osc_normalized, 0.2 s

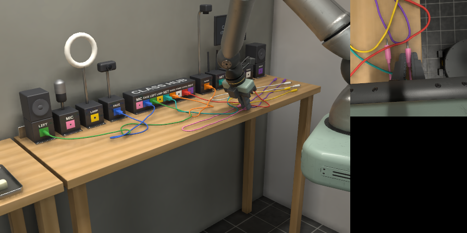R 441 -211 19, -13 -46 -88, -96 27 0, 9. Camera -73 1084 497, 50 -79 -35, -85 -53 -3

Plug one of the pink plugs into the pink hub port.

[-0.051, 0.064, 0.125, 0.000, -0.001, 0.056, 1.00]
